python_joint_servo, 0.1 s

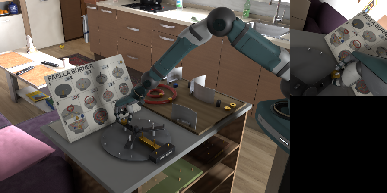R joints 33 50 92 1 0, 611 -338 63, 0 0 -100, 84 -54 0, 12, tips 10 28 125, 20 66 125, 6 45 69. Torso joints 653. Base. Camera 778 742 751, -21 -86 -46, -97 23 1
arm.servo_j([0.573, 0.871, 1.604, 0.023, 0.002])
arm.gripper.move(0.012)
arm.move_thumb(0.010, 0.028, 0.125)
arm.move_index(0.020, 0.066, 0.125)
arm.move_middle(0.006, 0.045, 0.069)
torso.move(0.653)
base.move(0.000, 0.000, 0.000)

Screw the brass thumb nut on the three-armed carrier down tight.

arm.servo_j([0.574, 0.870, 1.605, 0.023, 0.002])
arm.gripper.move(0.000)
arm.move_thumb(0.020, 0.044, 0.120)
arm.move_index(0.017, 0.052, 0.121)
